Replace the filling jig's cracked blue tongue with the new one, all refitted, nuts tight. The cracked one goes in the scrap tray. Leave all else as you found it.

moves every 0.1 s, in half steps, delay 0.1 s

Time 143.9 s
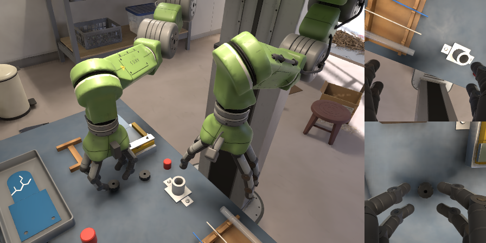C539 R465626359500600500578500563035t518473647i518524647m482525647r482475647e488570432 L525607348500600500412500548126t518574647i518426647m482426647r482574647e575565403

R500502500t500505500i500497500m500497500r500504500
R502514501t500503501i500497501m500497501r500503501
R500528503t500502501i500499501m500498501r500502501
R500532503t500504500i500496500m500496500r500504500
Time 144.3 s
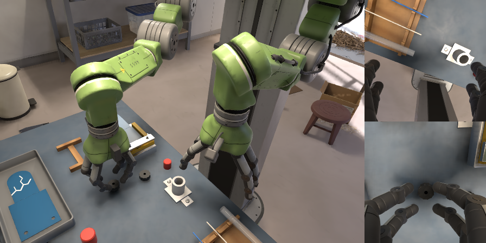C539 R465628358500600500578500563026t518476646i518519646m482518646r482482647e488570432 L525607347500600500412500548126t518574647i518426647m482426647r482574647e575565403

R500530503t500505500i500496500m500495500r500505500
R502518501t500505500i500496500m500496500r500505500
Rt500504500i500496500m500496500r500505500
Rt500505500i500496500m500495500r500505500
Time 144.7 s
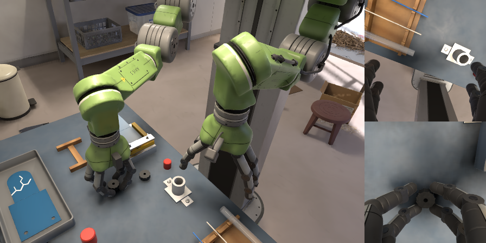C539 R465633358500600500578500563016t518482646i518514646m482513646r482487647e488573432 L525607347500600500412500548126t518574647i518426647m482426647r482574647e575565403

Rt500505500i500496500r500505500
Rt500505500i500496500m500495500r500505500
Rt500505500i500496500m500495500r500505500
R500492503t500505500i500501500m500495500r500501500
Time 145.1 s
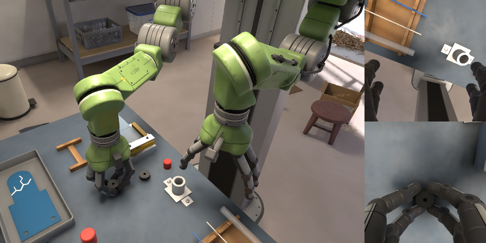C539 R465633358500600500578500563006t518488647i518510646m482508647r482492647e488573432 L525607347500600500412500548126t518574647i518426647m482426647r482574647e575565403

R500482503t500501499i500498499m500498499r500503499
R500458500t500503498i500492497m500493496r500508496
R502434501500496500500t500506497i500487495m500489494r500513494
R503422510500478500500t500508496i500487494m500487493r500514493
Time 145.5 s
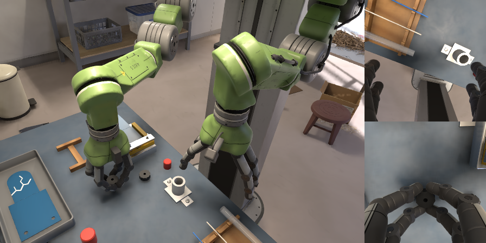C539 R465627358500600499577501563001t518490646i518507646m482506646r482494646e488571432 L525607347500600500412500548126t518574647i518426647m482426647r482574647e575565403

R506426519502456501500t500507497m500487494
R508452530502424501500i500491496
R511484540503398500500
R509498546503386500500
